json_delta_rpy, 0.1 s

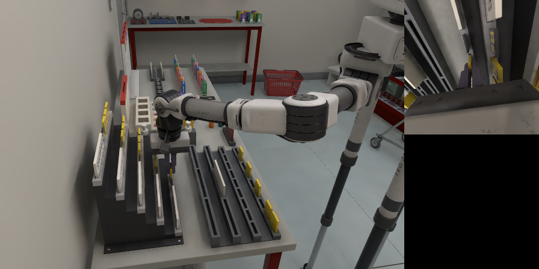R 783 109 67, 0 0 -100, 98 22 0, 5. Base. Camera 661 870 656, 3 -86 -52, -100 -5 3

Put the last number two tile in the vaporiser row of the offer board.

{"arm": {"position": {"x": 0.0, "y": 0.0, "z": -2.1}, "grip": 0.00}}
